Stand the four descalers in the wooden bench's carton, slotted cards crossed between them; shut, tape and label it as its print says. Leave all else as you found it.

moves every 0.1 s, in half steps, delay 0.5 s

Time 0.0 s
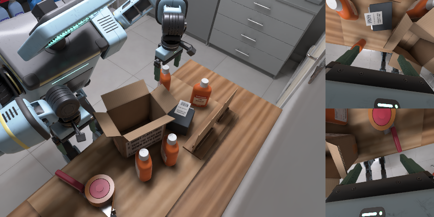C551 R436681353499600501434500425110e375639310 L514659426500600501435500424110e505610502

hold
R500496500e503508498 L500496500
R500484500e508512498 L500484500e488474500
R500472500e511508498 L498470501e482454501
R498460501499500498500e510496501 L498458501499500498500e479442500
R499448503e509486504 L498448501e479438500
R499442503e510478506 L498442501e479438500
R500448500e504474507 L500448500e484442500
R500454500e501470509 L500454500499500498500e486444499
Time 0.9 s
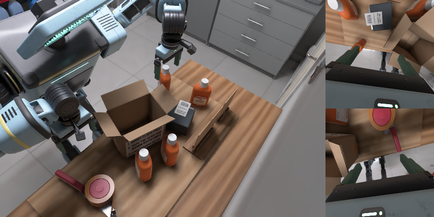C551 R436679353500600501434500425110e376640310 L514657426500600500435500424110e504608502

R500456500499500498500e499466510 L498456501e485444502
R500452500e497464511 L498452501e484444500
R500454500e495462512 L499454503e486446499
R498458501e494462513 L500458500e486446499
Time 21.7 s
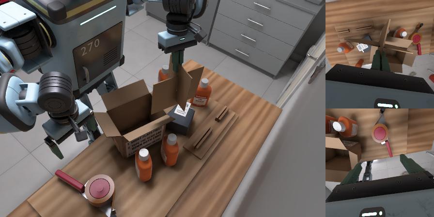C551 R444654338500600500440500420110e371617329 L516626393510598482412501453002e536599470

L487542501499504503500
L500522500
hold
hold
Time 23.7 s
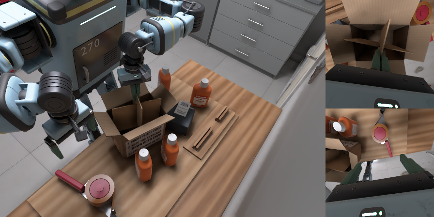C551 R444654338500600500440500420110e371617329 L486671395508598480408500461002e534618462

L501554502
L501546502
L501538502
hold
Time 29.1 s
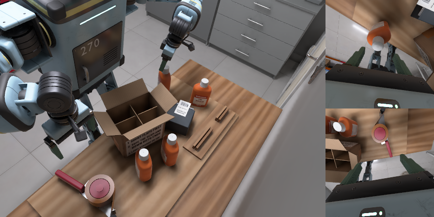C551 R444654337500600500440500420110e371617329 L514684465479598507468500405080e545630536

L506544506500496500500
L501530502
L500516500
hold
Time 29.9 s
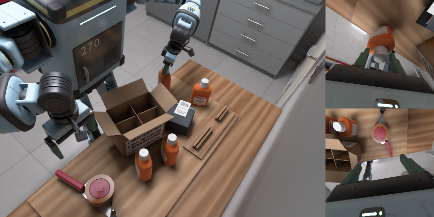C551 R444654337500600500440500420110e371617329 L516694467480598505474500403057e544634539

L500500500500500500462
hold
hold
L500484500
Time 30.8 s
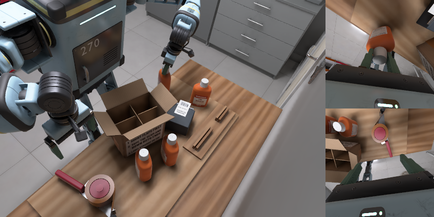C551 R444654337500600500440500420110e371617329 L516695467480598505474500403037e544634539

L502372499502500499500e506446487
L502370499e504446484
L501370497e503444482
L498376489500504500500e507448468
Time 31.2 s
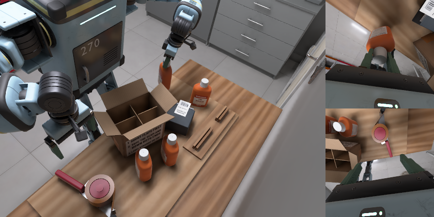C551 R444654338500600500440500420110e371617329 L516681467479598505474500403037e544629539

L489390465497520499500e509440437
L476412435497538499500e506426411
L466448411500554500500e500426389
L460480396500562500500e492440375
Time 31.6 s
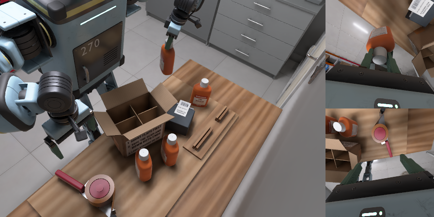C551 R444654337500600500440500420110e370617329 L516657467480598506474501403037e546617537

L460500391500566500500e482450374
L461500390499566498500e469452377
L462498392497566499500e458454381
L460502391498566501500e450464383
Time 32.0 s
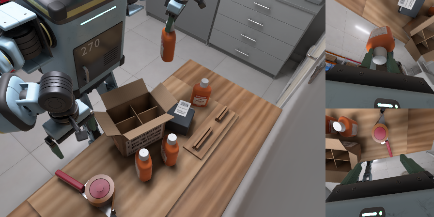C551 R444654338500600500440500420110e371617329 L513630460481598508460500408037e547603524

L461502390500566500500e441468386
L463510394499564498500e439486392
L470540413497552499500e456518412
L478564439498536501500e475536438
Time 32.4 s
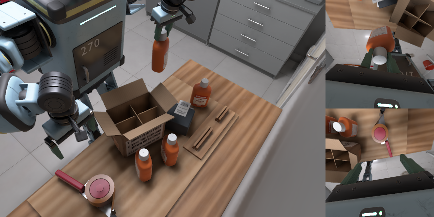C551 R444654337500600500440500420110e371617329 L505627437487598517422500438037e543591496

L491562468500520500500
L499546491
L500520500
L501506502
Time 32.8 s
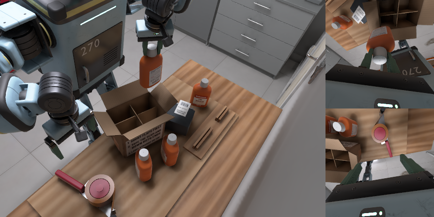C551 R444654337500600500440500420110e371617329 L497629414496598521402500482037e531585471

hold
L500498500
L500500500
L497508502500498500500
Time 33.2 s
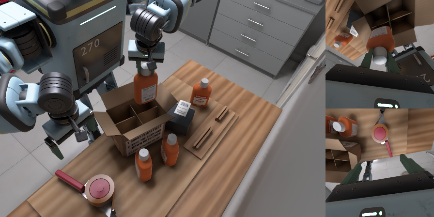C551 R444654337500600500440500420110e371617329 L494641405500598521400500500037e528592462

L494522506500496500500
L492534507500494500500
L494542506501494502500
L496548505
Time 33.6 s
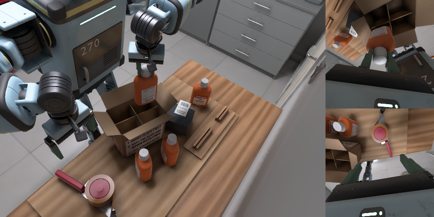C551 R444654337500600500440500420110e371617329 L494642405500598521400500500037e528592462

L499552503e506522499
L498564501e507526496
L498580501e507538491
L498592501500500500500e506550490
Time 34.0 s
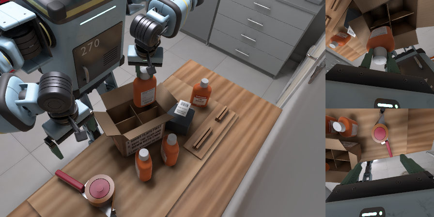C551 R444654337500600500440500420110e371617329 L493647406500598521400500497037e529595462

L500592500e502550492
L498594501e499550491
L497590502e498550489
L497568499e497538490
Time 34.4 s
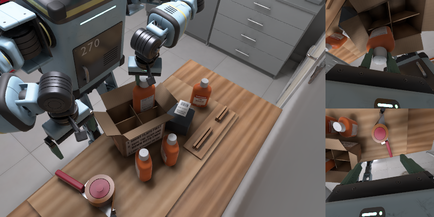C551 R444654337500600500440500420110e371617329 L493659407499598521400500495037e531600462

L497546499e497526495
L500528500e498516497
L500518500e499510498
Le499504498
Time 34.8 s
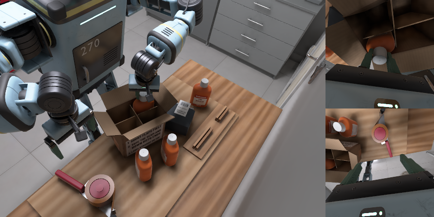C551 R444654337500600500440500420110e371617329 L493681407499598521400500495037e532612460

L499508503500500500510
L499508503501500502507
hold
hold
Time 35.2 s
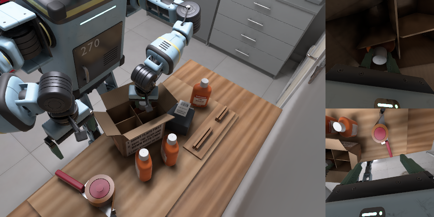C551 R444654337500600500440500420110e371617329 L492693407499598521400500495037e531618458

hold
hold
L501486502
L501466502
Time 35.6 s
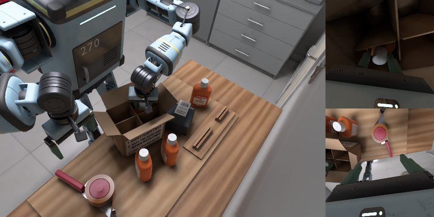C551 R444654337500600500440500420110e371617329 L492694407499598521400500495044e531619458

L502434499
L507410500497502499503
L526400513497508499500e516440532
L548410527497516502506e527444549
L577440541495526503500e541466574
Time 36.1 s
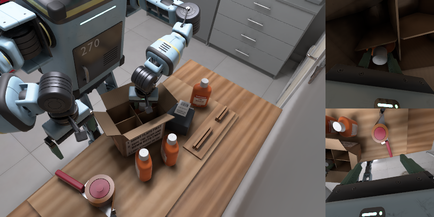C551 R444654337500600500440500420110e371617329 L492693407499598521400500495044e531619458

L598472552492534502506e549490592
L606492558492538502500e548504602
L607500560492538502506e542508603
L606502558492536502500e533510604
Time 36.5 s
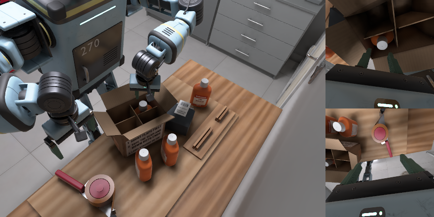C551 R444654337500600500440500420110e371617329 L495676408500598520400500498047e533609462

L606502558492538502507e525514601
L608498557492538502500e515512598
L606502558492538502506e510516592
L606506558491538501500e506516585
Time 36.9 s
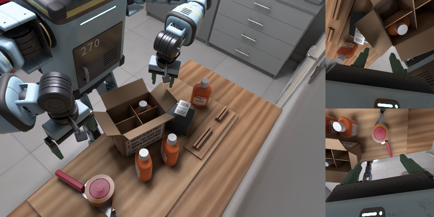C551 R444654337500600500440500420110e371617329 L514667419501599514402498522059e543605481

L600516555492536502500e502520575
L578542542494528501500e500528551
L551564528496518500500e499532531
L524562514497510499500
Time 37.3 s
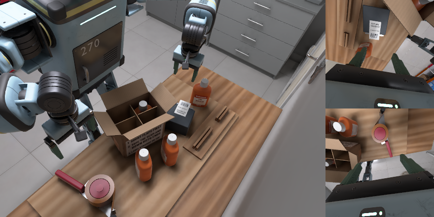C551 R444654337500600500440500420110e371617329 L537667432501600508412497548072e549608503

L507544505500504500503
L502520499
L499506498
hold
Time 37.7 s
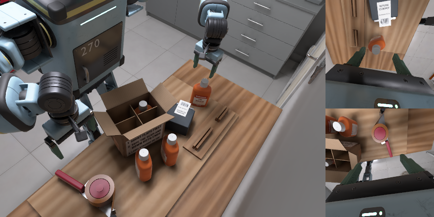C551 R444654338500600500440500420110e371617329 L557672443500600501427499568078e549613519

hold
hold
hold
L505508504500496500489
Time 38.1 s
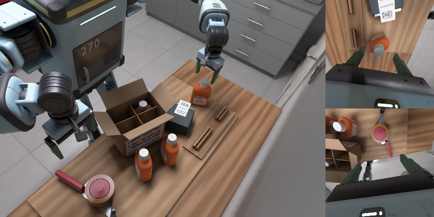C551 R444654337500600500440500420110e371617329 L561682445500600500430500572081e549617520

L509518511500492500478
L510534513500490500500
L510546508499492498495
L505544504
L503530501500498500500
L500514500
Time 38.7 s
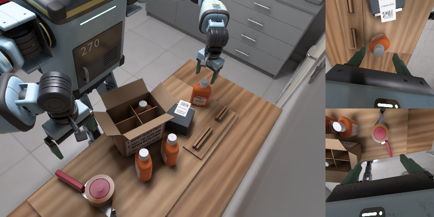C551 R444654337500600500440500420110e371617329 L561683446500600500429500570070e549617521

hold
hold
L500500500500500500460
L500500500500500500460
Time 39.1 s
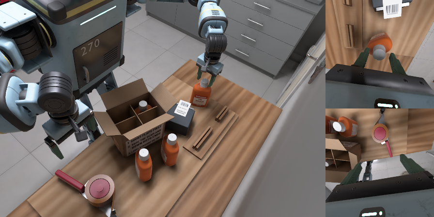C551 R444654337500600500440500420110e371617329 L563691447500600500426500567057e549621522

L500500500500500500460
L500500500500500500461
hold
hold
L500484500
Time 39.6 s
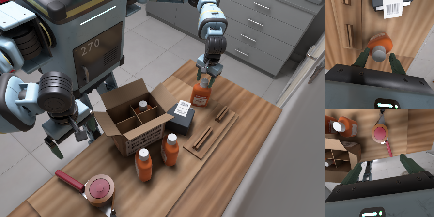C551 R444654337500600500440500420110e371617329 L563693447500600500425500567053e549622521

L500464500
L501430497e500466507
L502402499e498454508
L502382499e495452507
L502376499e494450506
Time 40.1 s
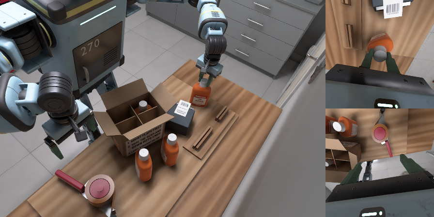C551 R444654337500600500440500420110e371617329 L563693448500600501425500567035e549622521

L502376499e494450501
L500378500e494452497
L501372497e490446494
L494376494499498498500
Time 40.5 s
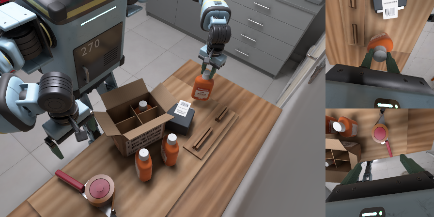C551 R444654337500600500440500420110e371617329 L563676447500600501425499567035e549616522

L474392476499490498500
L449414453500482500500
L428448433498474501500e492462442
L414478420498470501500e489468434
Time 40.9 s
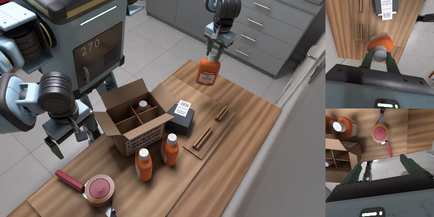C551 R444654337500600500440500420110e371617329 L563649448500600500426499567035e548606522

L408496417500468500500e487474426
L406498418500468500500e482474422
L407500420500466500500e479476420
L406498418500466500500e472478417
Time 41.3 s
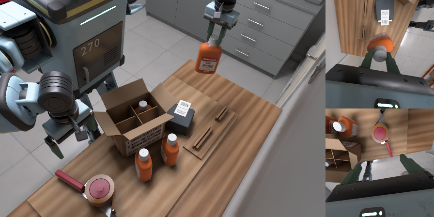C551 R444654338500600500440500420110e371617329 L555628441500600500420500559035e546595516

L408496417498468501500e464476415
L408496417498468501500e457478414
L409502419501466502500e451482413
L411512422501468502500e451492415
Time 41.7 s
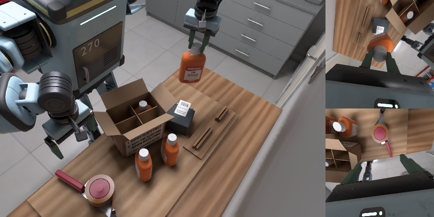C551 R444654337500600500440500420110e371617329 L536627423500600500408500538035e543589500

L430538439500476500500e463506433
L453560460499484498500e481520456
L480560482500492500500e496522477
L494540494
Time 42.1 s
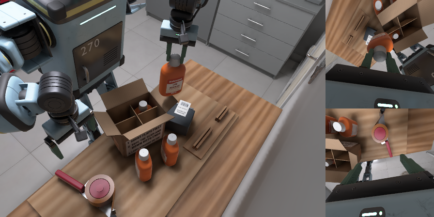C551 R444654337500600500440500420110e371617329 L516627405500600500401500514035e535584481

L501518502
L499504503500500500500
hold
hold
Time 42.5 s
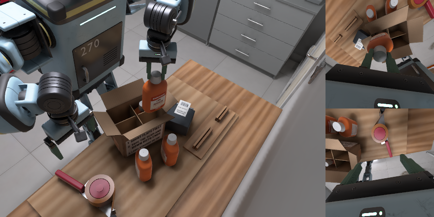C551 R444654337500600500440500420110e371617329 L502637392501600500400501498035e527585466

L500512500
L499528498500502500500
L497542499500504500500
L498550501
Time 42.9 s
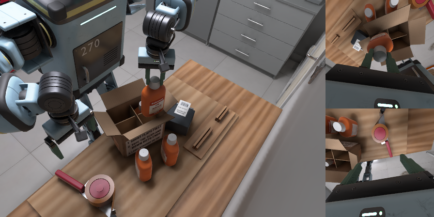C551 R444654337500600500440500420110e371617329 L502641392500600500400500497035e528587465

L499562503e509526495
L500570500e508530493
L497586499e507540489
L497600499e506550487
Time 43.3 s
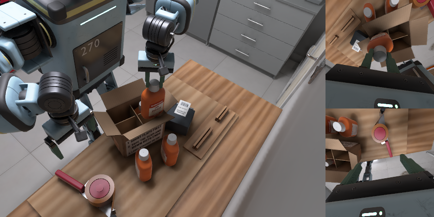C551 R444654337500600500440500420110e371617329 L502646392500600500400500498035e528589464

L498608501e506556487
L498602501e502554487
L497584502501500502500e500546488
L497558502e498532492
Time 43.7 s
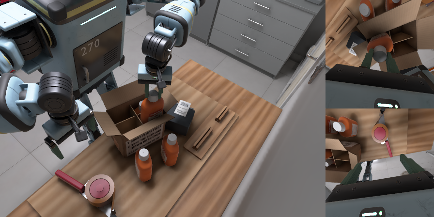C551 R444654337500600500440500420110e371617329 L502661392501600500400501499035e530595463

L498538501e500520496
L500520500e498512497
L500510500e500506500
L501512502500500500510e503506501
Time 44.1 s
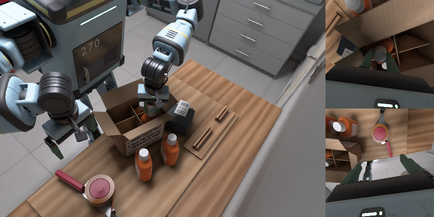C551 R444654337500600500440500420110e371617329 L502684392501600500400501499035e532607460

L504512502501500502509e503506501
L504510502
hold
hold
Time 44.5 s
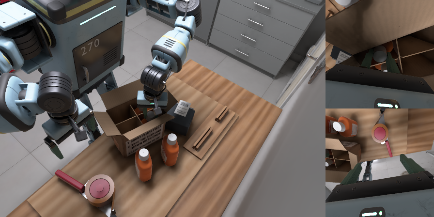C551 R444654338500600500440500420110e371617329 L501691392501600500400501499035e531612458

hold
hold
L500500500
hold
